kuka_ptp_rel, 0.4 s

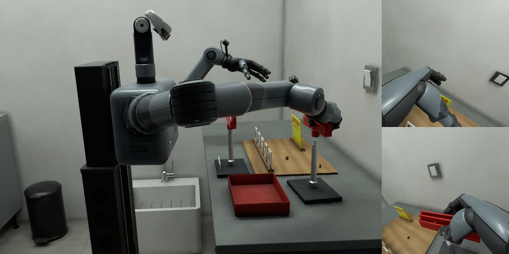R joints 89 79 -81 116 111 -24 50, 591 -47 1089, -15 73 -67, 97 25 6, 15, tips 17 32 123, 25 64 124, 6 63 124, -14 62 121. L joints -14 58 59 122 -99 77 -112, 443 392 1186, 59 -59 -55, -71 -71 1, 96, tips 17 13 122, 29 -106 124, 6 -107 125, -18 -107 121. Torso joints 604. Base. Camera 325 -1173 1384, -11 96 -26, 99 10 -5

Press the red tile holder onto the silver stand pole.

R: PTP_REL {A1 -1.12, A2 -0.31, A3 0.28, A4 -0.29, A5 0.57, A6 -0.09, A7 -1.59}
R: GRIP(0.3)
